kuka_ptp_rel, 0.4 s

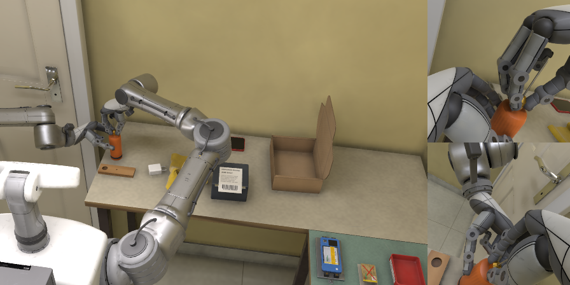R joints 95 43 -78 87 112 -53 -17, 697 8 123, 0 0 -100, 24 97 0, 5, tips 17 39 134, 25 60 135, 6 60 135, -11 43 67. L joints 86 56 -92 93 -127 7 -64, 697 17 70, 3 -87 -50, -100 -3 -1, 33, tips 15 -26 134, 26 -76 136, 6 -75 135, -11 -47 60. Torso joints 552. Base. Camera -602 -423 1241, 76 5 -65, 12 -99 6

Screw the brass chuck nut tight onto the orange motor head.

R: PTP_REL {A1 5.75, A2 2.70, A3 -11.19, A4 9.46, A5 -15.60, A6 9.99, A7 33.41}
R: GRIP(0.0)
R: SET_thumb({thumb_x -1.7, thumb_y -7.1, thumb_z 4.1})
R: SET_index({index_x 1.3, index_y 3.1, index_z 1.6})
R: SET_middle({middle_x 0.2, middle_y 2.7, middle_z 2.5})
R: SET_ring({ring_x 0.0, ring_y 1.2, ring_z -3.8})
L: PTP_REL {A1 0.07, A2 -0.03, A3 -0.10, A4 -0.06, A5 0.05, A6 -0.06, A7 0.02}
L: GRIP(18.5)
